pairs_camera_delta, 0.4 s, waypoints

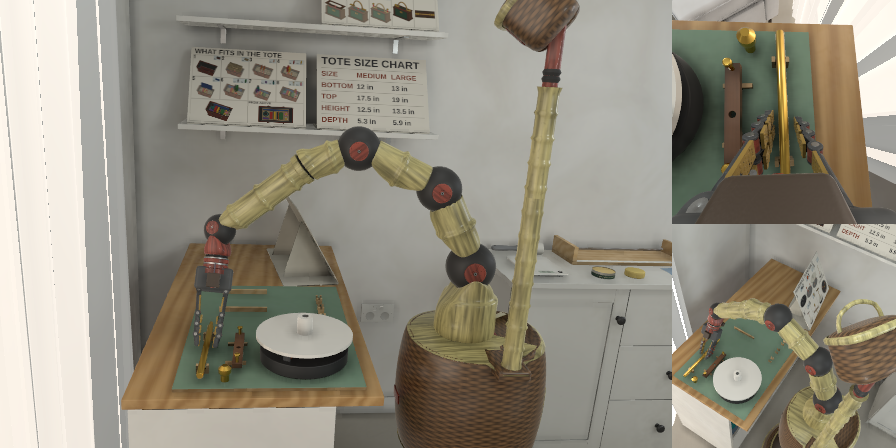R -325 288 1476, -9 98 -15, -98 -11 -14, 32. Camera 714, 5 -97 -26

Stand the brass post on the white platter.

position x=+0 y=+1 z=+0 rotation rx=+0.0 ry=+0.1 rz=+0.1 grip=-24
